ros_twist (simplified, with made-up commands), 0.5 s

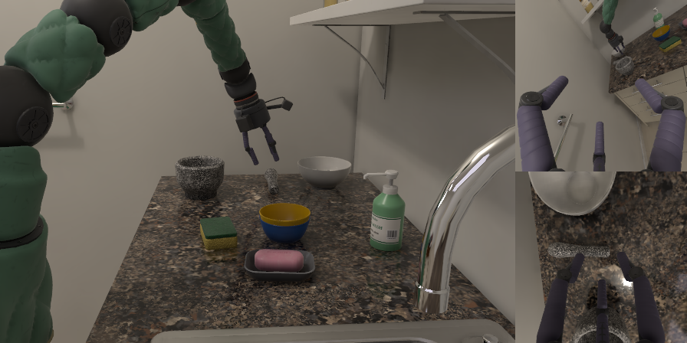R 566 -586 106, 6 -35 -93, -85 -51 14, 57. L 497 78 330, 26 -95 -14, -95 -23 -20, 102. Camera -611 -480 410, 96 -6 -28, -7 -100 0

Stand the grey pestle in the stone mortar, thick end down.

right_twist: {linear: {x: 0.018, y: -0.006, z: -0.023}, angular: {x: 0.01, y: -0.01, z: -0.04}}
right_gripper: {position: 0.057}
left_twist: {linear: {x: 0.000, y: 0.000, z: 0.000}, angular: {x: 0.00, y: 0.00, z: 0.00}}
left_gripper: {position: 0.102}
